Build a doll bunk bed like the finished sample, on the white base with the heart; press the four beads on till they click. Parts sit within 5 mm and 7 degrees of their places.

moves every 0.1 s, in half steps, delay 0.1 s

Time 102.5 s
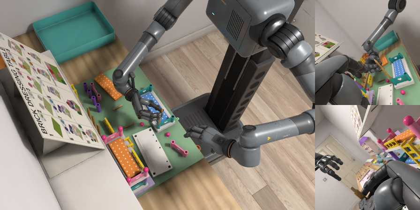C560 R522809419597506478479496402004t517536624i524558624m506556624r486543556e526773519 L562790380473594521574534442096t517513622i529394623m506393625r482393621e669747394

R500506500
R500506500
R500500500
Rt500517494
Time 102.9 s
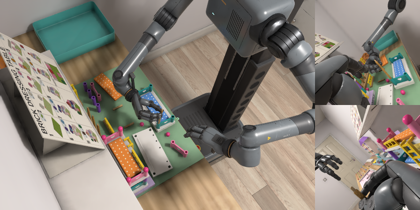C560 R522810419597506478479496402004t518536624i524558624m506556624r486543556e526772519 L562790380473594521574534442096t517513622i529394623m506393625r482393621e669747394

hold
hold
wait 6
R500500502
R500496502
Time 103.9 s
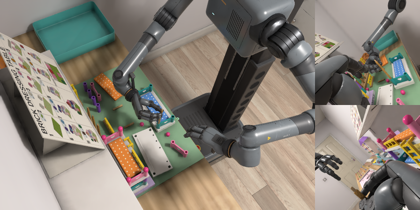C560 R522810419597506478479497402004t517536624i524558624m506556624r486543556e526773519 L562790380473594521574534442096t517513622i529394623m506393625r482393621e669747394

R500492500
R500492500
hold
hold
